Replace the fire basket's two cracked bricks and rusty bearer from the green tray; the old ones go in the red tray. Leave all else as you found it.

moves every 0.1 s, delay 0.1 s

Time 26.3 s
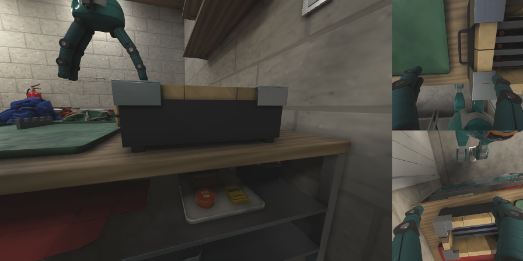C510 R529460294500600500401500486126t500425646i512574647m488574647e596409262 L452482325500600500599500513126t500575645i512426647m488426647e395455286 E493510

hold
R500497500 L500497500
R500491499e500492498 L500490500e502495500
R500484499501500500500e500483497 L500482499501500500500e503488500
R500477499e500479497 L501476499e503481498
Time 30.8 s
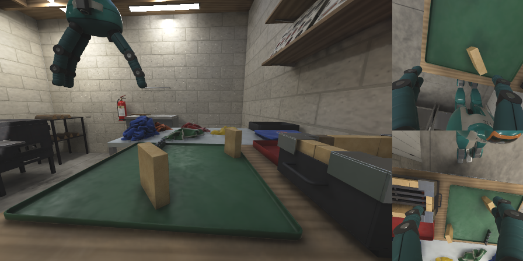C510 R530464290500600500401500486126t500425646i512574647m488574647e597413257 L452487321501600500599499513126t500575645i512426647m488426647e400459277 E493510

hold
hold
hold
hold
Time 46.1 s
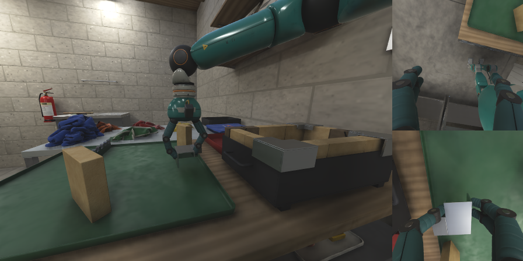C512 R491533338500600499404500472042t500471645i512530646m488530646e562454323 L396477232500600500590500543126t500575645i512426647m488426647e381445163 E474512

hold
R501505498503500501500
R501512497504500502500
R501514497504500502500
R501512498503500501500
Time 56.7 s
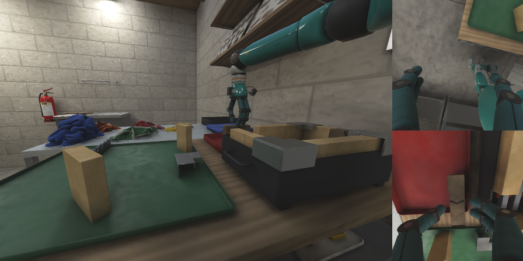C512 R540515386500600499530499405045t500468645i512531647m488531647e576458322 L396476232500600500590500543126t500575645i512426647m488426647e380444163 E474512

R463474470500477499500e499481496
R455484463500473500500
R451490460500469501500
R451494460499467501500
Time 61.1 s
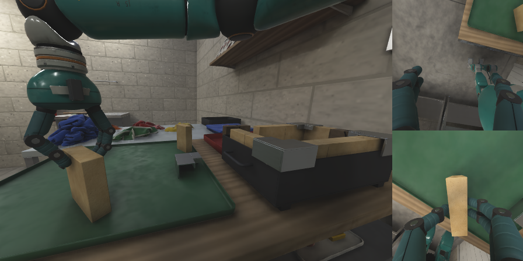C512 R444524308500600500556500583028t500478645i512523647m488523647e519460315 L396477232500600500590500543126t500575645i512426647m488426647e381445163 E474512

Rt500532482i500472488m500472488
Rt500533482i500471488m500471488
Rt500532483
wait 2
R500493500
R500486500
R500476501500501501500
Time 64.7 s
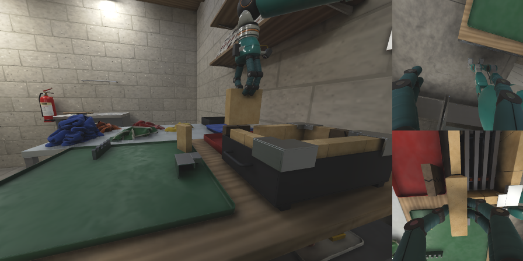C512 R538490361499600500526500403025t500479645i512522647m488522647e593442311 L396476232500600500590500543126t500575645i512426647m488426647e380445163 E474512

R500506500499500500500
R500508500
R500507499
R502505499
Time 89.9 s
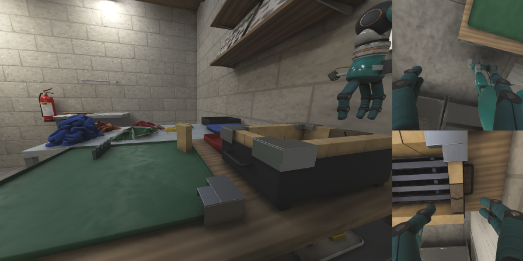C512 R612508345499600500597500526078t500452646i512547647m488548647e630451272 L396476232500600500590500543126t500575645i512426647m488426647e380445163 E474512

R499518500501500500500t500506500i500488500m500489500
R499516500t500503500i500495500m500489500e501504500
R500514500t500504500i500495500m500495500
R500511500t500504500i500496500m500495500
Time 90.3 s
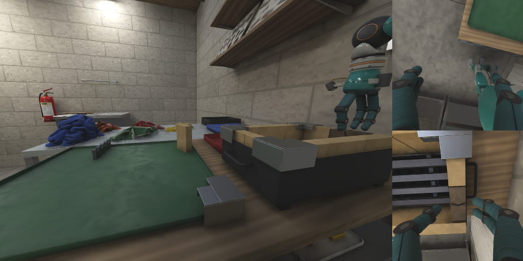C512 R612516345500600501597500526057t500461646i512535647m488534647e630452272 L396476232500600500590500543126t500575645i512426647m488426647e380444163 E474512

R500510500t500505500
R500508500m500497499
R500507500t500514497i500490498m500489497
Rt500504499i500497499m500497499
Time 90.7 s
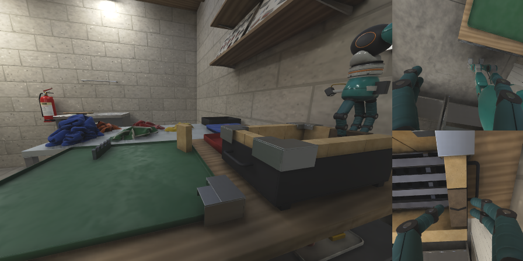C512 R612520345499600501597500526047t500467645i512532647m488531647e630452273 L396476232500600500590500543126t500575645i512426647m488426647e380445163 E474512

Rt500499500i500501500m500503500
Rm500506501
Ri500503501m500504501
Rt500503501i500496501m500496501
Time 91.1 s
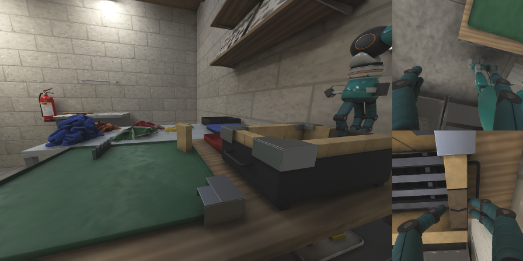C512 R612521345499600501597500526044t500469645i512530646m488531646e630452273 L396476232500600500590500543126t500575645i512426647m488426647e380445163 E474512

Ri500495500m500496500
Rt500504500i500495500m500495500
Rt500505500i500494500m500495500
Rt500505500i500495500m500495500
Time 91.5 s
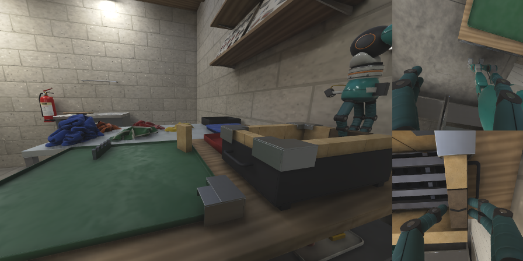C512 R612521345499600501597500526037t500472645i512526647m488527647e630452273 L396476232500600500590500543126t500575645i512426647m488426647e380445163 E474512

Rt500505500i500495500m500495500
Rt500505500i500500499m500495500
Rt500506499i500495499m500496499
Rt500519493i500484495m500486495
Rt500530485i500474490m500475490
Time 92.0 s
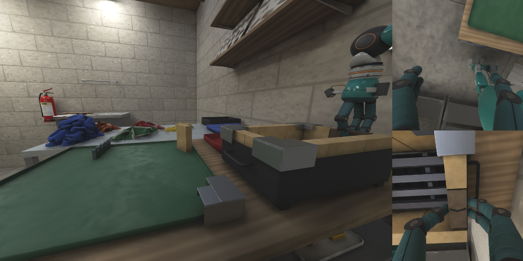C512 R612521345499600501597500526028t500478646i512523647m488523647e630452273 L396476232500600500590500543126t500575645i512426647m488426647e380445163 E474512

Rt500533482i500471488m500472488
Rt500533482i500471488m500472488
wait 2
R500493500
R500486500
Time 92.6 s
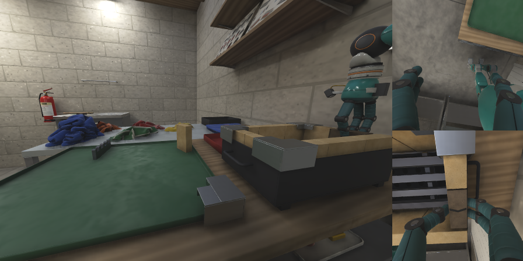C512 R612521345500600501597500526025t500479645i512522647m488522646e630452273 L396476232500600500590500543126t500575645i512426647m488426647e380444163 E474512

R500475500
R499464500
R499456500
R500452500
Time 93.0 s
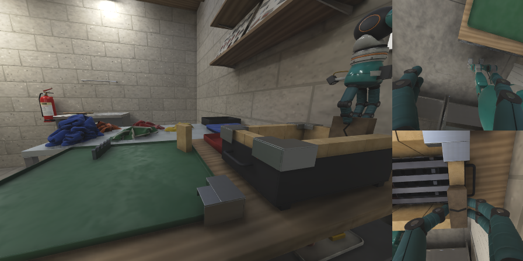C512 R612508345499600501597500526025t500479645i512522647m488522646e630451272 L396476232500600500590500543126t500575645i512426647m488426647e380444163 E474512

R499451501499501500500e496498508
R494453506500504500500e493498515
R480467522500512500500
R466483538500521500500
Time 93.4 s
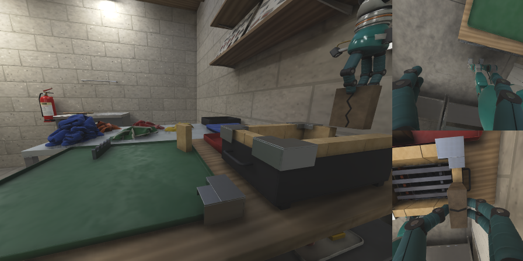C512 R610488348499600502598501521025t500479645i512522647m488522646e628450275 L396476232500600500590500543126t500575645i512426647m488426647e380444164 E474512

R459493547499528500500
R458497548500532500500
R458499547501534499500e457491544
R458499546501536499500e451492542
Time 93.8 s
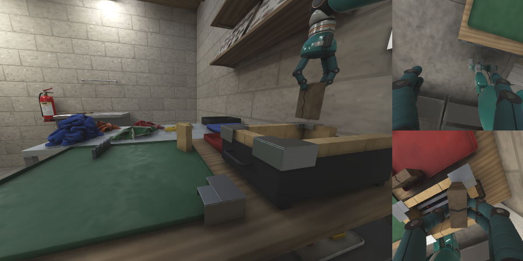C512 R592486367499600500597501477025t500479645i512522647m488522646e615446295 L396476232500600500590500543126t500575645i512426647m488426647e380444163 E474512

R461498543501534500500e448495539
R465500541501532500500e444499535
R470510536501531500500
R472527532501532499500
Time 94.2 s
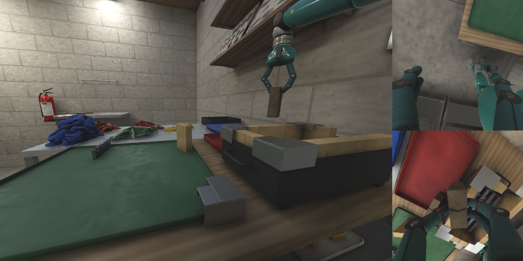C512 R576486386499600501573501432025t500479645i512522647m488522646e591444312 L396476232500600500590500543126t500575645i512426647m488426647e380444163 E474512

R481541523500531499500
R492550511501528500500
R500546503501522500500
R503532499501514500500
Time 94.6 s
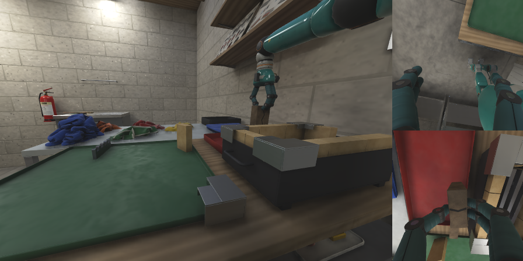C512 R569506394500600500537500407025t500479645i512522647m488522646e577453320 L396476232500600500590500543126t500575645i512426647m488426647e381444163 E474512

R501516499501507500500
hold
hold
hold
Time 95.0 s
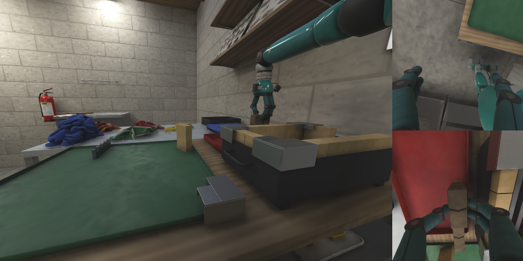C512 R569513394500600501528501404025t500479645i512522647m488522646e581456320 L396476232500600500590500543126t500575645i512426647m488426647e380444163 E474512

hold
hold
R501506499499500500500
R501514499
R501519499499499500500
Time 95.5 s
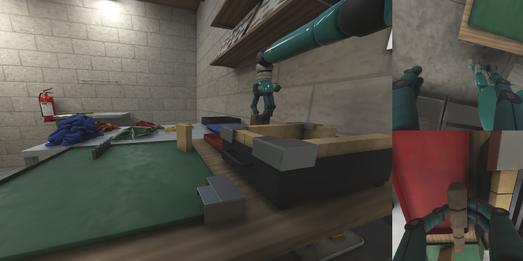C512 R569514394500600501528501404025t500479645i512522647m488522646e581457320 L396476232500600500590500543126t500575645i512426647m488426647e380444163 E474512

R501518498499499500500
R501514498
R501508499
R500503500
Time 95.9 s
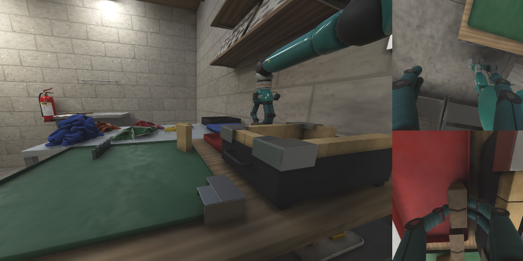C512 R569522394500600499528499404025t500479645i512522647m488522646e581461321 L396476232500600500590500543126t500575645i512426647m488426647e380444163 E474512

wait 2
R500501500t500525488i500477491m500478491
Rt500509497i500492498m500492498
R500500500t500499500i500501500m500501500
Rt500498500i500502500m500502500
R500499500t500498500i500503500m500503500
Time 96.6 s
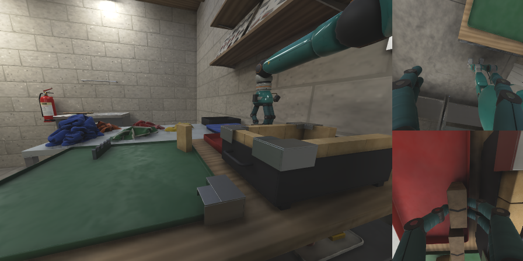C512 R569523394500600499528499404028t500478645i512522647m488523647e581461321 L396476232500600500590500543126t500575645i512426647m488426647e380445164 E474512

R500497500t500497500i500504500m500504500
R500487500t500491500i500508500m500508500
R500476500500498500500t500492500i500506500m500506500
R500473499500489500500
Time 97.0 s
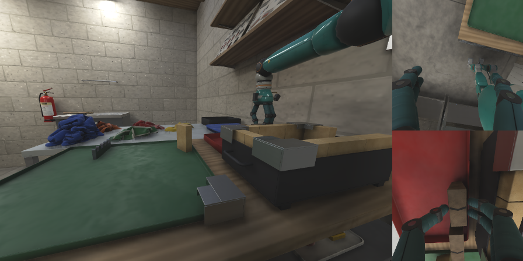C512 R569521394500600499528499404037t500473645i512528647m488528647e581460321 L396476232500600500590500543126t500575645i512426647m488426647e380444163 E474512

R499477498500479500500
R498483496500470500500
R498489495500464500500
R498492494500462500500
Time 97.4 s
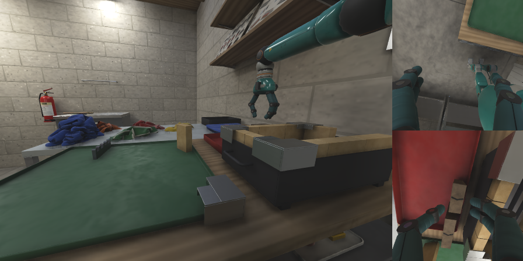C512 R569511393500600500555500417046t500467645i512531647m488531647e582456320 L396476232500600500590500543126t500575645i512426647m488426647e380444163 E474512

R496494492500463500500
R496496491500463500500
R496497492500462501500
R496498491500462501500e511495494
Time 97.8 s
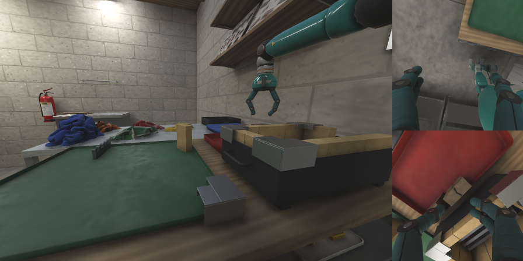C512 R568508390501600500592500461047t500467645i512531647m488531647e587454317 L396476232500600500590500543126t500575645i512426647m488426647e380444163 E474512

R495499490500464500500e510495495
R495499490500469500500e509495495
R496500492499475501500
R498499495500486501500
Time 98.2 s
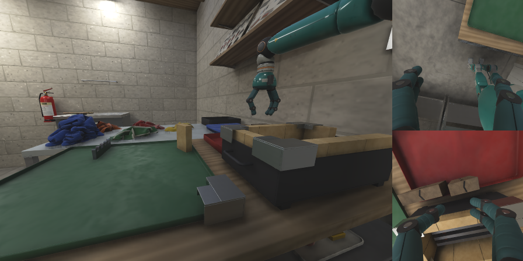C512 R566507386500600501599500514047t500467645i512531647m488531647e591452315 L396476232500600500590500543126t500575645i512426647m488426647e380444164 E474512

R500501498500496500500
R500500500
hold
B500500501
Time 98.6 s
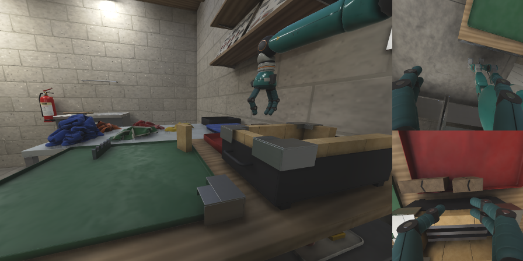C512 R565507384499600501596500526047t500467645i512531647m488531647e592451314 L396476232500600500590500543126t500575645i512426647m488426647e380444164 E474512

B500500509
B501501523
B502501538
B503502551
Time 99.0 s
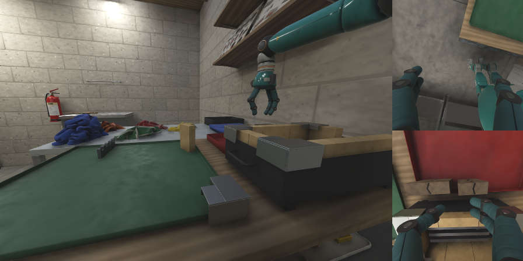C512 R565507384499600501597501526047t500467645i512531647m488531647e592451314 L396476232500600500590500543126t500575645i512426647m488426647e380445164 E474512

B503502561
B503502566
B503502567
B503503565
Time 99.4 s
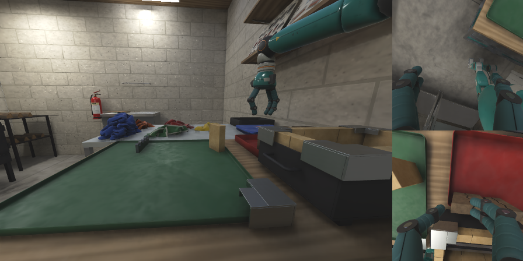C512 R565507384499600500597500526047t500467645i512531647m488531647e592451314 L396476232500600500590500543126t500575645i512426647m488426647e380444163 E474512

B503502559
B503502547
B502501533
B501500518
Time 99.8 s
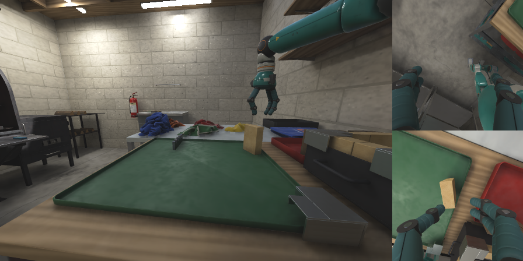C512 R565507384500600500597500526047t500467645i512531647m488531647e592451314 L396476232500600500590500543126t500575645i512426647m488426647e381444163 E474512

hold
hold
hold
hold
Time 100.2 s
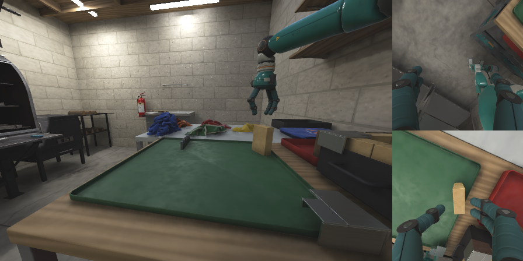C512 R565507384500600501597500526047t500467645i512531647m488531647e592451314 L396476232500600500590500543126t500575645i512426647m488426647e380444163 E474512

hold
R501506498
R503513496500501500500
R504520494
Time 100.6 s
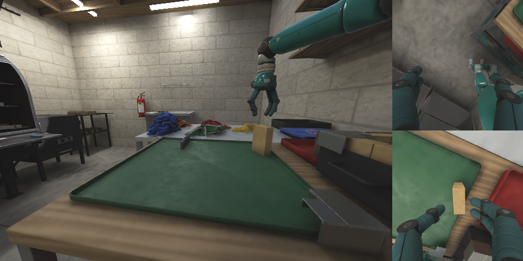C512 R565509384500600501597500526047t500467645i512531647m488531647e593452314 L396476232500600500590500543126t500575645i512426647m488426647e380444163 E474512

R503525494500501500500
R502525496
R500521499
R500516500
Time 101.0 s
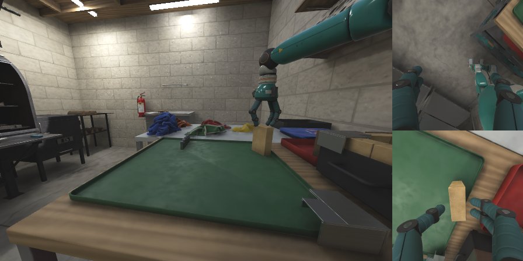C512 R566519382500600500597500524047t500467645i512531647m488531647e596454313 L396476232500600500590500543126t500575645i512426647m488426647e380444164 E474512

R500511500
R499505500
hold
hold
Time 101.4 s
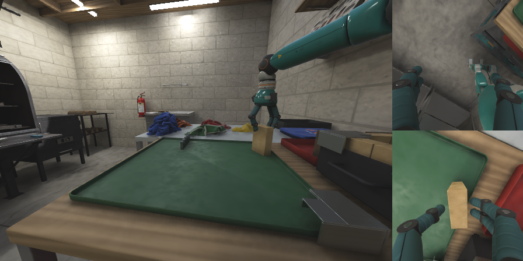C512 R566523382500600501597500524047t500467645i512531647m488531647e596456313 L396476232500600500590500543126t500575645i512426647m488426647e380444163 E474512

hold
Rt500504500i500495500m500495500
hold
Rt500504500i500494500m500495500
Rt500504500i500494500m500495500
Rt500504500i500494500m500495500
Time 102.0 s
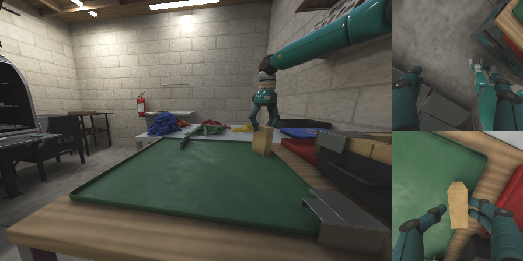C512 R566523382500600501597500524039t500471645i512527647m488527647e596456313 L396476232500600500590500543126t500575645i512426647m488426647e380444164 E474512

Rt500504500i500498500m500495500
R500500500t500504501i500500499m500495500
Rt500504501m500499500
Rt500505499i500495499m500495499
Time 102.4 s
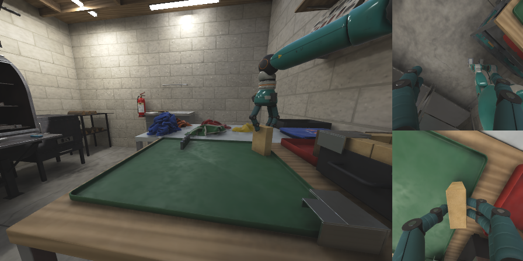C512 R566523382500600501597500524030t500475646i512523647m488523647e596456313 L396476232500600500590500543126t500575645i512426647m488426647e380444163 E474512

Rt500518492i500484495m500484494
Rt500529485i500474491m500473489
Rt500532482i500472488m500471487
Rt500532482m500471487
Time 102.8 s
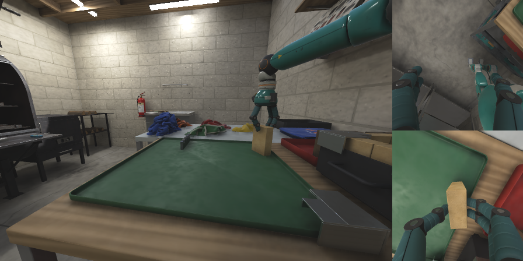C512 R566523382500600501597500524026t500478645i512521646m488522646e596456313 L396476232500600500590500543126t500575645i512426647m488426647e380444163 E474512

Rt500532483
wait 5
R499498500
hold
hold
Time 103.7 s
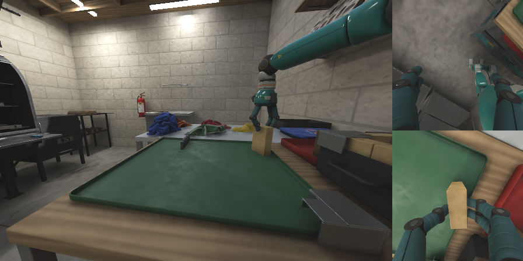C512 R566523382500600501597500524025t500479645i512521646m488521646e596456313 L396476232500600500590500543126t500575645i512426647m488426647e380444163 E474512

hold
R500492499
R501484499
R501474499
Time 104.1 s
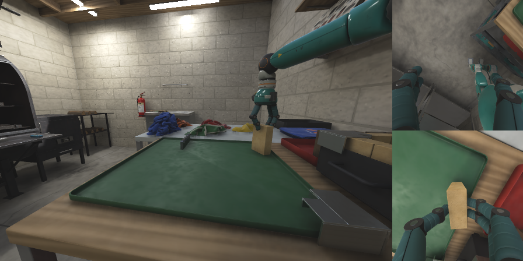C512 R566522381500600500597500524025t500479645i512521646m488522646e596456313 L396476232500600500590500543126t500575645i512426647m488426647e380444163 E474512

R502464498
R508454493
R516447487
R527450478
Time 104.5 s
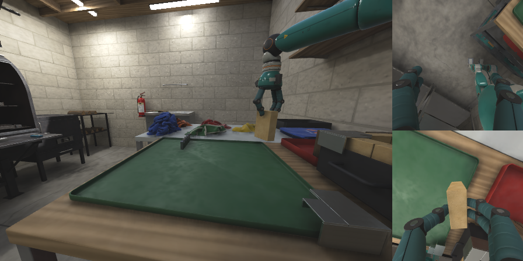C512 R569505379500600501597500524025t500479645i512521646m488522646e598451311 L396476232500600500590500543126t500575645i512426647m488426647e380444163 E474512

R536458471500499500500
R543468465
R545477463
R547484461499499500500
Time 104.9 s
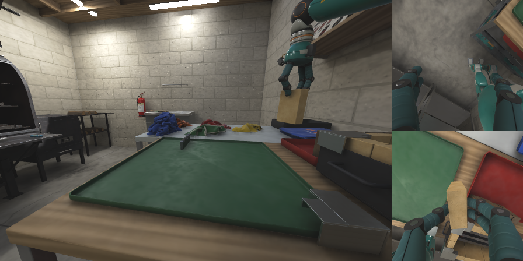C512 R586489366500600501597500525025t500479645i512521646m488522646e610446300 L396476232500600500590500543126t500575645i512426647m488426647e380444163 E474512

R547488461
R547492462
R543494466e522507465
R531496475
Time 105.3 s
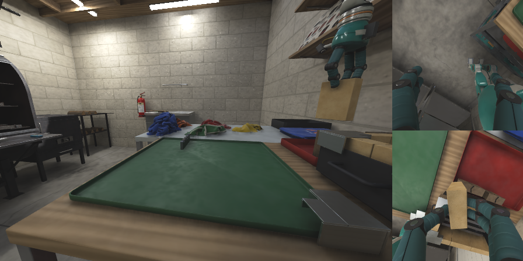C512 R607485350499600501597500526025t500479645i512521646m488521646e624447282 L396476232500600500590500543126t500575645i512426647m488426647e380445163 E474512

R518498485
R508499493
hold
hold
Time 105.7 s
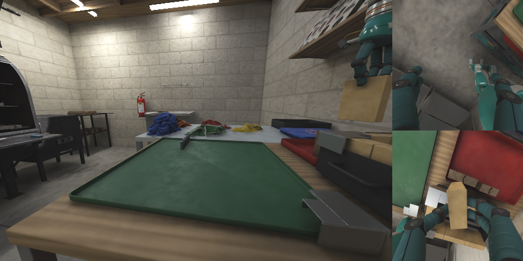C512 R614485344499600501596500526025t500479645i512521646m488521646e629450274 L396476232500600500590500543126t500575645i512426647m488426647e380444163 E474512

B500500499
B500500491
B500500477
B499500462
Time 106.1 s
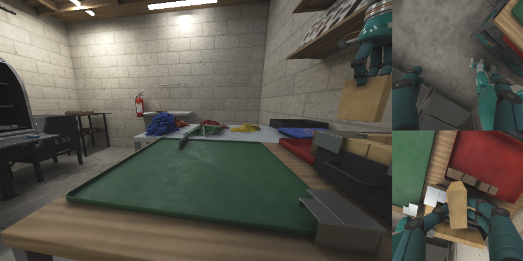C512 R614485344499600501597500526025t500479645i512521646m488521646e628450275 L396476232500600500590500543126t500575645i512426647m488426647e381444162 E474512

B499499448
B499499439
B500500433
B500500432
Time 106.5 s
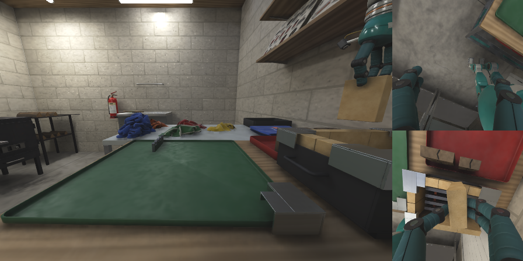C512 R614485344499600501597500526025t500479645i512521646m488522646e627450277 L396476232500600500590500543126t500575645i512426647m488426647e381445160 E474512

B499499435
B499499441
B500500451
B500500465
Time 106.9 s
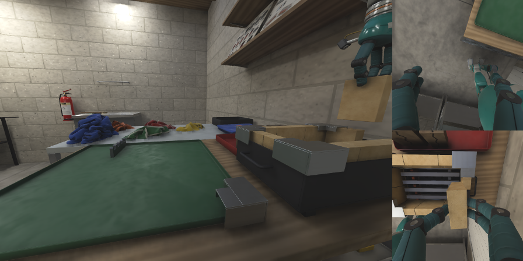C512 R614485344499600501597501526025t500479645i512521646m488522646e627450276 L396476232500600500590500543126t500575645i512426647m488426647e381445161 E474512

B500500481
hold
hold
hold
